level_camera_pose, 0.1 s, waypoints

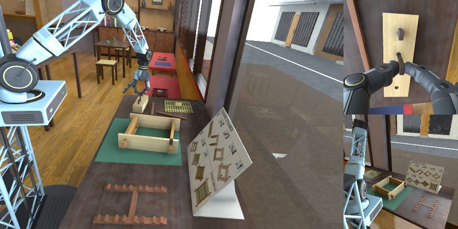R -180 545 1395, -7 100 1, -99 -7 8, 2, tips 0 -13 175, 30 112 168, 0 13 177, -30 111 168. Camera 663, 4 45 89, 100 -9 0
R455636599493600501401493508002t500500500i500500500m500500500r500500500

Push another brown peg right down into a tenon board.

R455620594493600502401493509000t500521489i500492505m500467482r500489507
